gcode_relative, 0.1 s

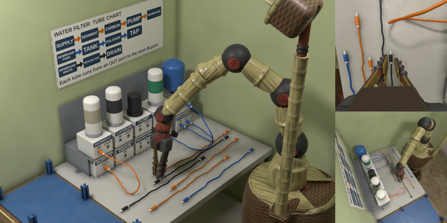R 546 205 56, 1 17 -99, 99 -12 -1, 20. Camera -545 1661 1418, 50 -70 -50, -81 -58 0

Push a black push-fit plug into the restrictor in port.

G91 G1 X-0.4 Y-1.1 Z-8.0
